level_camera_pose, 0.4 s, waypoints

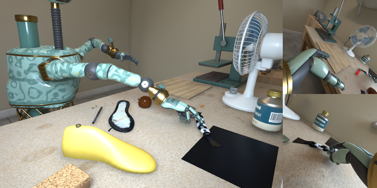R 174 312 601, 42 91 3, 72 -31 -62, 0, tips 28 66 80, 24 92 102, 4 33 54. L -61 175 1090, 41 29 -86, -86 -19 -48, 81, tips 13 10 103, 18 -89 104, 3 -89 105. Camera 307, 1 32 95, 100 -4 0
R544578400542591503572469438000t500500500i500500500m500500500 L485544523541529414414481452081t500500500i500500500m500500500

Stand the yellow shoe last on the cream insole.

R543580401541591502572469438000
